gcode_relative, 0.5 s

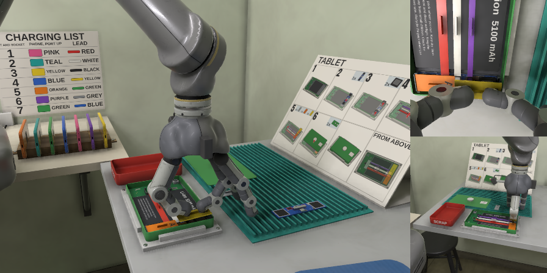R 418 -362 840, 0 0 -100, 98 -18 0, 9, tips 0 -18 160, 30 103 173, 0 15 161, -30 98 175. Camera 146 -830 1152, 51 81 -31, 85 -53 0

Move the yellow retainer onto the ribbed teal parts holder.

G91 G1 X0.2 Y-0.4 Z7.3 A0.0 B0.0 C0.0 S0.0
M100 (index) 0.0 -1.5 0.7
M100 (ring) 0.0 -2.0 0.7
